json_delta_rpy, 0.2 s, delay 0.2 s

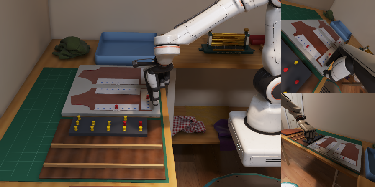R 509 -35 81, -7 4 -100, 24 -97 -6, 6, tips 21 47 177, 22 86 178, 9 62 106, -14 57 94, -31 55 84. Base. Camera 562 1293 785, 0 -89 -46, -100 0 1

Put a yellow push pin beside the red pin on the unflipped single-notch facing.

{"arm": {"position": {"x": 10.2, "y": 6.3, "z": 0.5}, "rotation": {"roll": -1.1, "pitch": 1.1, "yaw": 7.5}}}
